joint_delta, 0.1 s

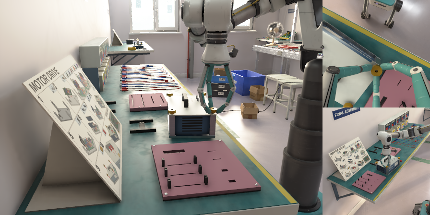R joints 62 10 -64 82 -122 105 163, 505 84 97, 0 0 -100, 20 98 0, 19, tips 0 -16 198, 15 8 199, -13 8 199. Torso joints 419. Base. Camera 876 765 361, -27 -91 -32, -96 29 -1

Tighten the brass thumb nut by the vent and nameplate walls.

R502501497501504499480486t500501500i498499499m502499499 B500500500
